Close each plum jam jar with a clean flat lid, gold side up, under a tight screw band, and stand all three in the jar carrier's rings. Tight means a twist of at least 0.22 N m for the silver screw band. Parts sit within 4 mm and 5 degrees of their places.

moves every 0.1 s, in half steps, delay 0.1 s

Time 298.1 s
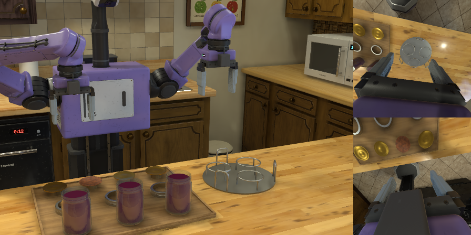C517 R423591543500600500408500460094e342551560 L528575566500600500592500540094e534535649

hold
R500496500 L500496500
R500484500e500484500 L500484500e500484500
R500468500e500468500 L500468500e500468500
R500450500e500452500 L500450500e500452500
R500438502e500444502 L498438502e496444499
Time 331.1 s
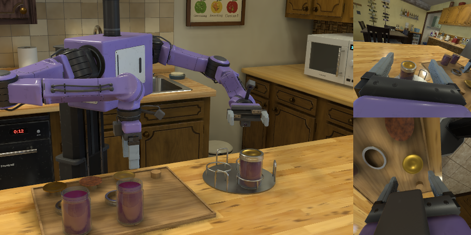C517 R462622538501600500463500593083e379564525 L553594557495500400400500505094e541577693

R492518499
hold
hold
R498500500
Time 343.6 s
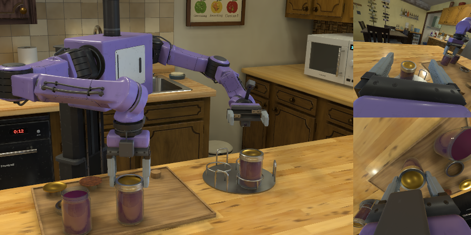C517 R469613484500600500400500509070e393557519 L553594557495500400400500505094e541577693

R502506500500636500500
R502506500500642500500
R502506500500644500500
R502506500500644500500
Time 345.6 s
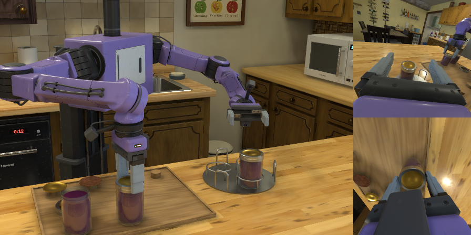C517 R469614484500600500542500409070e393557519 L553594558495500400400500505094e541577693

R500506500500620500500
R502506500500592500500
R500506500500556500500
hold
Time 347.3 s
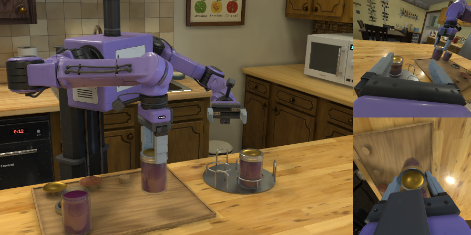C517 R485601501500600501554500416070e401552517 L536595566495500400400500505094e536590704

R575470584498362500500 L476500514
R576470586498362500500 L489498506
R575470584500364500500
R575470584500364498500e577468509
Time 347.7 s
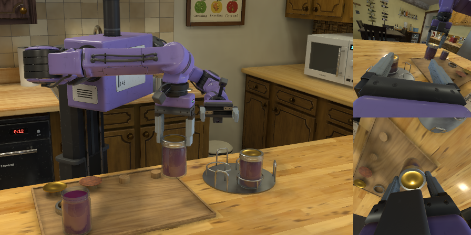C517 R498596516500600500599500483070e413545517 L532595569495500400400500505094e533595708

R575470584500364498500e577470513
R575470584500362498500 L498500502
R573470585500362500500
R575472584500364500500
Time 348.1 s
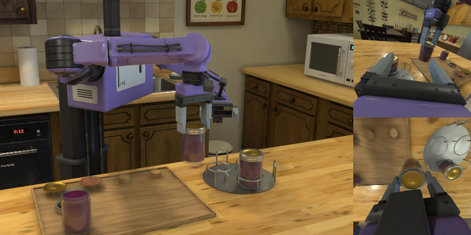C517 R511592530500600500579500561070e426540519 L532595569495500400400500505094e533595708

R575472584500364500500
R573472583500364498500 L500500498
R566472574500362498500 L496498478
R556476563500366498500 L496498452
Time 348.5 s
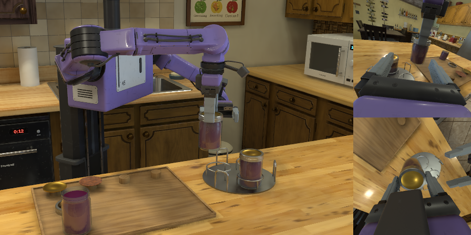C517 R524587545499600500509500600070e441534525 L532595568495500400400500505094e533595708

R540482544500386500500 L494498416
R527488528502412500500 L493500392
R514492512502448500500 L492502394
L494500416
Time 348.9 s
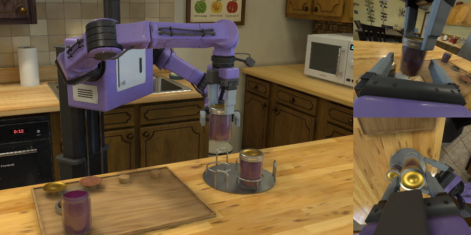C517 R531585553499600500446500584070e449530531 L531595554495500400400500505094e533596696

L496500454
hold
L500498500
hold
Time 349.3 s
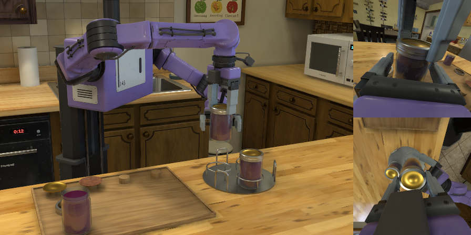C517 R531585553500600500441500581070e450530531 L530595546495500400400500505094e532595685

hold
hold
hold
R496494501
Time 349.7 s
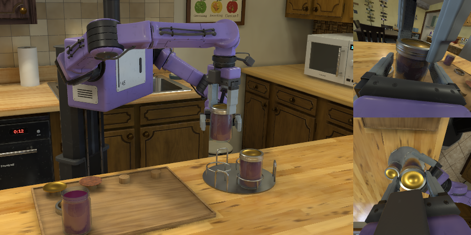C517 R531585553500600500441500581070e450530531 L531595546495500400400500505094e532595685

hold
hold
hold
L498500500500500500473
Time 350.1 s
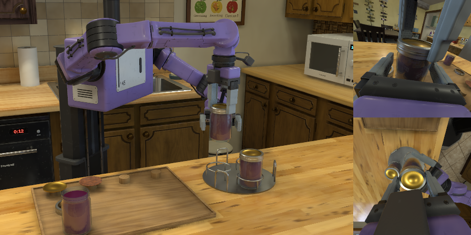C517 R531585553500600500441500581070e450530531 L531595546495500400400500505094e532595685

hold
hold
hold
R498496502500504500500
R498496502500526500500 L500498500500500500494
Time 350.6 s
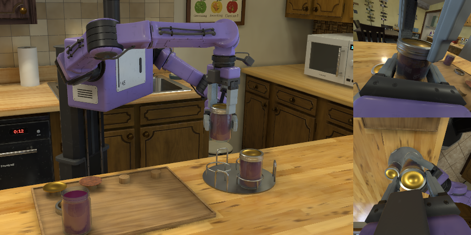C517 R531585553500600500441500581070e450530531 L530595546495500400400500505071e532595685

R498496502500556500500
R498498502500592500500
R498498502500616500500 L500498502
R498498502500630500500e501514494
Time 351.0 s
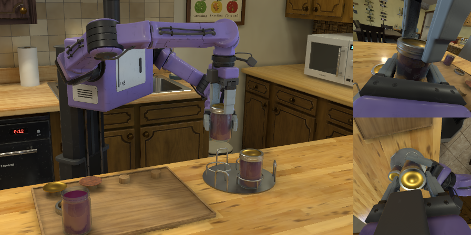C517 R531585553500600500466500594070e450530531 L531595546495500400400500505070e532595685

R498498502500634500500
R498498502500636500500
R498498500500636500500
R498498502500636500500
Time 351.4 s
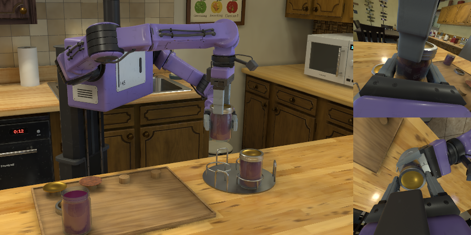C517 R531585553500600500543500590070e450532530 L531595546495500400400500505070e532595685

R498498502500636500500
R498498502500636500500
R498498502500636500500
R500498502500636500500
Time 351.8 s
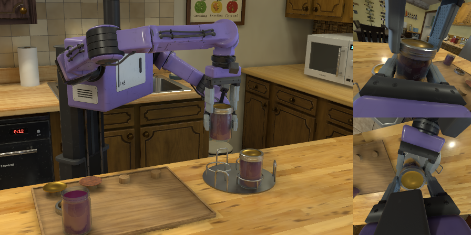C517 R531585553500600500595500531070e450534529 L531595546495500400400500505070e532595685

R498498500500634500500
R500498500500620500500
R498498500500602500500 L498498500
R498498502500578500500
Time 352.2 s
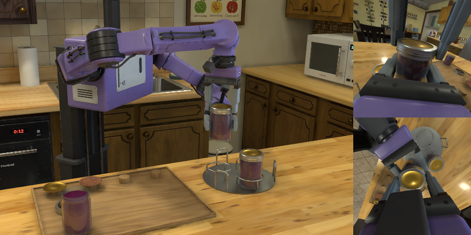C517 R531585553500600500588500453070e451536529 L531595546495500400400500505070e532595685

R498498502500556500500
R500496502500532498500
hold
hold
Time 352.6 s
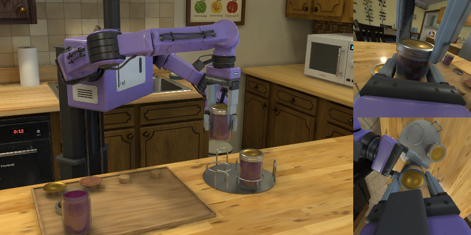C517 R531585553500600500565500424070e451536529 L530595546494500400400500506070e533593685

R500498500502504500500
hold
hold
L500498500500496500524
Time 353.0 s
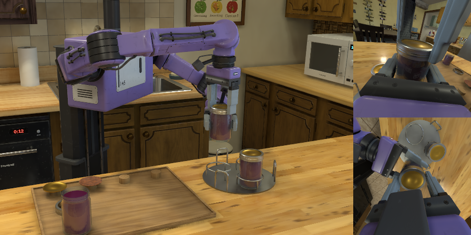C517 R531585553500600500564500423070e451537529 L530595546494500400400500506070e533593685

hold
hold
hold
L501500504
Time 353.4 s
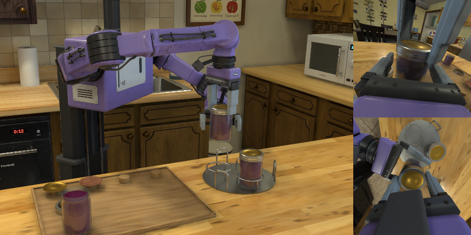C517 R531585553500600501563500422070e451537529 L530594546495500400400500505094e532595685

L501498518
R498500502 L501498540
R498518502 L503498577
R498542502 L504498607
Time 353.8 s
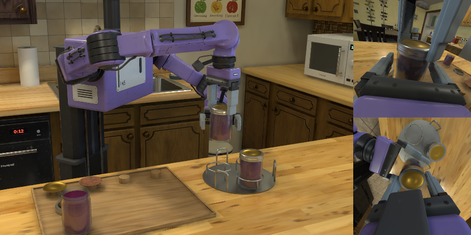C517 R531585553500600501563500422070e451537529 L531595548496500400400500504094e532596687

R498584502 L506500617
R498614502498500500500 L504500607
R498624500 L503500579
R498610500 L501500551
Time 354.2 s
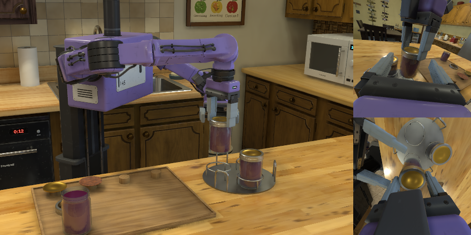C517 R531598553500600500563500422070e451543527 L532594567496500400400500504094e533596705

R498578500 L498500525
R498550500
R498522500 L499498504
hold
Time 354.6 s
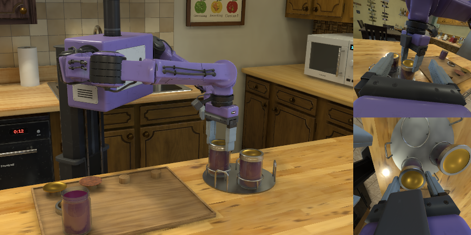C517 R531614553500600500563500422070e452550526 L532595573496500400400500504094e533594712

hold
R498498502
hold
R498502502500500500514
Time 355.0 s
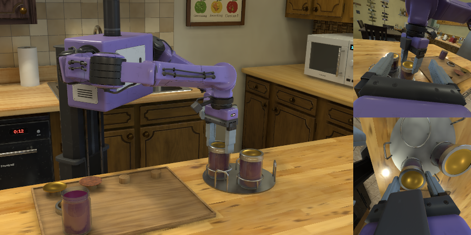C517 R531615553500600500563500422070e452551526 L532594573496500400400500504094e533594712

hold
hold
L500500500
R500496498500496500500
R500476498500482500500
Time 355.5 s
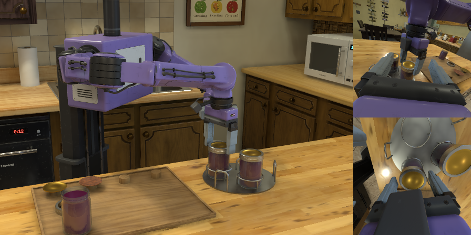C517 R531615553500600500563500422084e452551526 L532594573496500400400500504094e533594712

R493452497500462500500
R461432488500440500500
R421430477500422500500
R380452464500414500500
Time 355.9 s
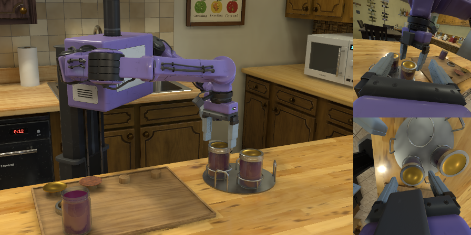C517 R529609553500600500576500435084e450547525 L532595573496500400400500504094e533594712

R355480458500410502500
R344506454500410502500e347518461
R342516456500408502500
R344524456500408502500
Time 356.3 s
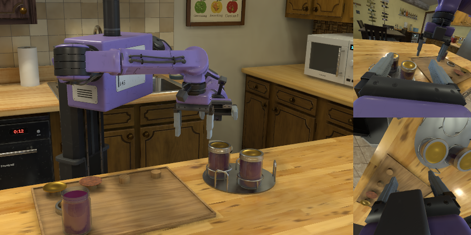C517 R507604546501600500598499483084e428545518 L532594573495500400400500505094e533594712

R343528458498408502500
R342530456498410502500
R342532456498410502500
R344532456500410502500
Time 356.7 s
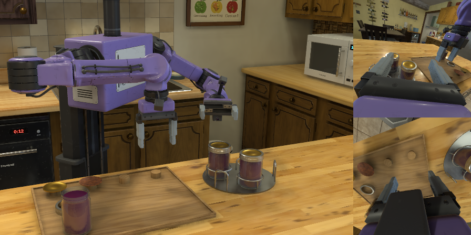C517 R477608537501600500590499543084e390558520 L532594573495500400400500505094e533594712

R345532458500408502500e342584594
R345530458498408502500
R342530456497410505500
R342530454497410505500
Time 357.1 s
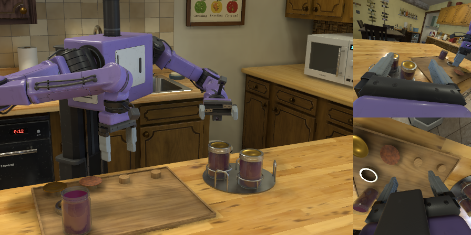C517 R454613530502600501560498580084e369569532 L532594573495500400400500505094e533594712

R344532454499410504500
R350534455498408502500
R361538459498412502500
R398540471498424502500
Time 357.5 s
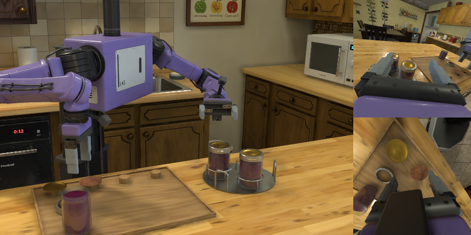C517 R427619523501600501510499600084e350569556 L532594573496500400400500504094e533594712

R436540483498442502500
R472528493498466502500
R489516496
hold
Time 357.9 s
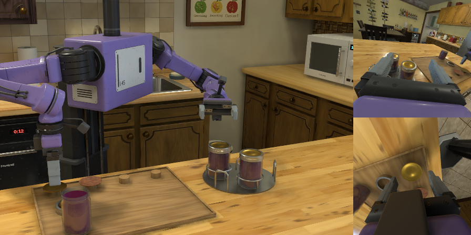C517 R414625519501600500471500596084e345565568 L532594573496500400400500504094e533594712

hold
R500500500500500500500
hold
hold
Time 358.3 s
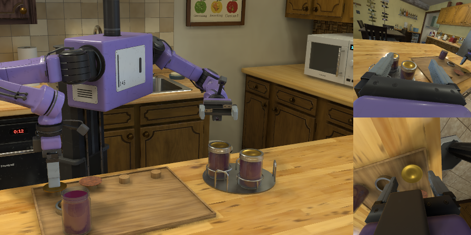C517 R413626519500600500470500595084e345565568 L532594573496500400400500504094e533594712

hold
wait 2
R502500500
hold
hold
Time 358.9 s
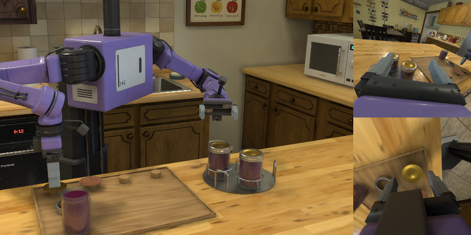C517 R413626519500600500470500595084e345565568 L532594573496500400400500504094e533594712

hold
hold
R500514500
R500528500
R500536500
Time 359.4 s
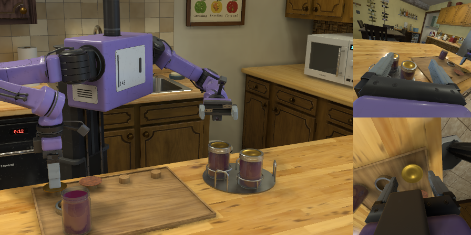C517 R414627518500600500470500595084e345565567 L532594573496500400400500504094e533594712

R500532500
R500520502
hold
hold
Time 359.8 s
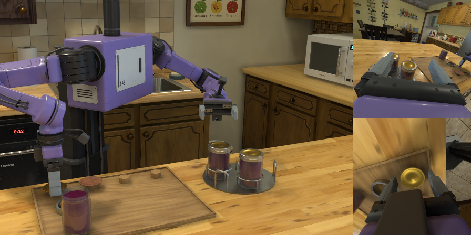C517 R414632518500600500470500595084e346566567 L532594573496500400400500504094e533594712

hold
hold
R500500500500500500477
hold
hold
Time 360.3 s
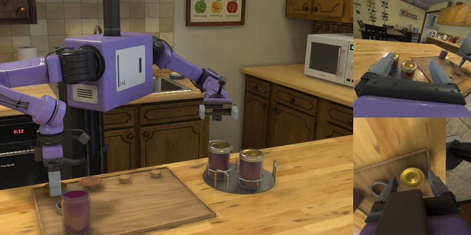C517 R414632519500600500470500595084e346566567 L532594573496500400400500504094e533594712

hold
R505490493
R512472478500500500496
R526450451
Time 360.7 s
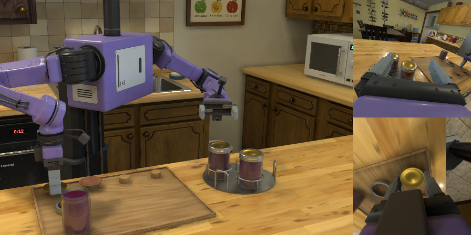C517 R414632518500600500470500595063e346566567 L532594573496500400400500504094e533594712

R541430420
R557418395
R565412381
R566412377
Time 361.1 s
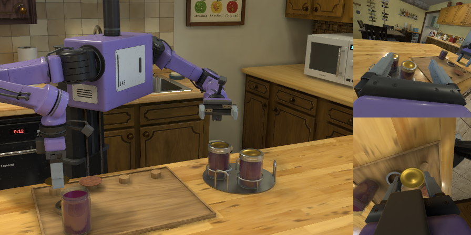C517 R420621507500600500470500595063e351565554 L532594573496500400400500504094e533594712

R566412377
R565418381
R562428388
R553448406
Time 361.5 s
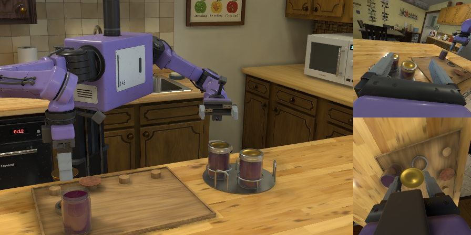C517 R433605483500600501470499595063e369559532 L532594573496500400400500504094e533594712

R537474431
R521492458
R507502481
hold
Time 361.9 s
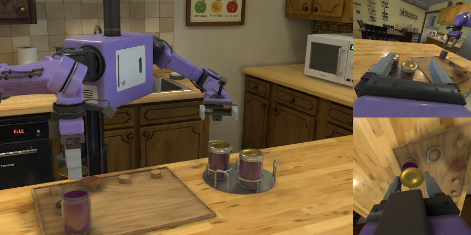C517 R439600472500600501470499595063e376558526 L532595573496500400400500504094e533594712

R498502498
hold
hold
hold
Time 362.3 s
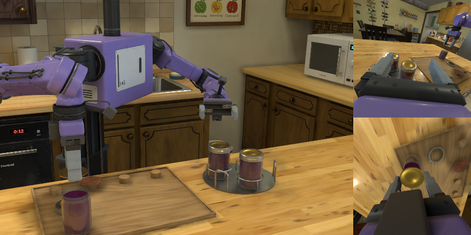C517 R439600471500600500470500595063e377558526 L532594573496500400400500504094e533594712

hold
R500516502
R502532502
R502550502
R502556500
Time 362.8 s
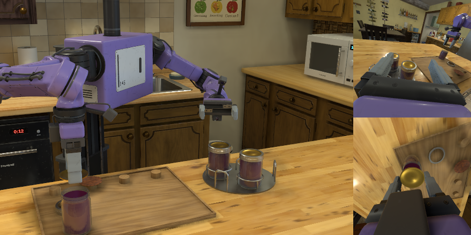C517 R439603471500600500470500595063e377559526 L532594573496500400400500504094e533594712

R500548500
R500532500
R500516500
hold
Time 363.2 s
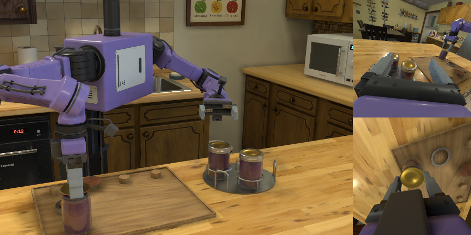C517 R439611471500600500470500595063e376559526 L532594573496500400400500504094e533594712

hold
hold
R500500500500500500525
hold
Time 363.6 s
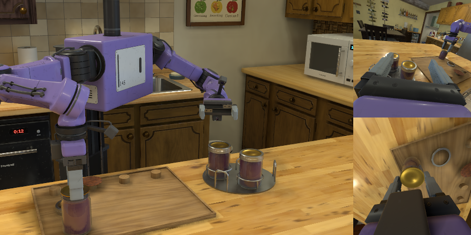C517 R439612471500600500470500595063e376559526 L532594573496500400400500504094e533594712

hold
R500500500
R498496502500498500500
R497478509500488500500
